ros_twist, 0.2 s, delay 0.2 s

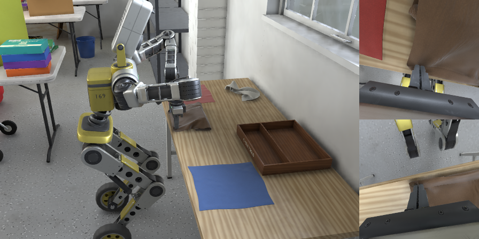R 282 -103 20, 0 0 -100, 0 100 0, 2. L 282 82 20, 0 0 -100, 0 -100 0, 2. Base. Camera 51 -1626 866, 14 87 -47, 99 -16 0

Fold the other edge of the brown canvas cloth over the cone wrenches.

right_twist: {linear: {x: -0.007, y: -0.019, z: 0.003}, angular: {x: 0.00, y: 0.00, z: 0.00}}
right_gripper: {position: 0.031}
left_twist: {linear: {x: -0.003, y: 0.020, z: 0.006}, angular: {x: 0.00, y: 0.00, z: 0.00}}
left_gripper: {position: 0.034}
cmd_vel: {linear: {x: 0.000, y: 0.000}, angular: {z: 0.00}}
